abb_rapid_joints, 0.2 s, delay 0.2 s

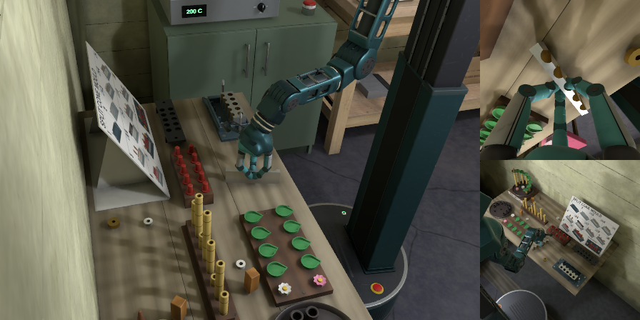R joints -30 7 85 -8 -53 -167, 430 190 857, 0 0 -100, -94 -33 0, 2, tips 0 -8 152, 13 7 153, -5 3 152. Torso joints 811. Base. Camera 672 1166 1741, -16 -75 -64, -99 16 6
MoveAbsJ [-29.6,6.7,85.0,-8.1,-53.1,-166.8], vmax, fine, tool0;
g_MoveTo 2.4;
Set_thumb [0.0,-7.6,151.7];
Set_index [12.9,7.4,153.5];
Set_middle [-5.2,3.0,152.0];
Set_torso [811.4];
Set_base [0.0,0.0,0.0];

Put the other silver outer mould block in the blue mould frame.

MoveAbsJ [-29.6,6.6,86.4,-8.4,-54.4,-166.5], vmax, fine, tool0;
g_MoveTo 0.0;
Set_thumb [0.0,1.4,146.7];
Set_index [-4.2,-2.6,143.5];
Set_middle [8.9,-5.1,143.0];
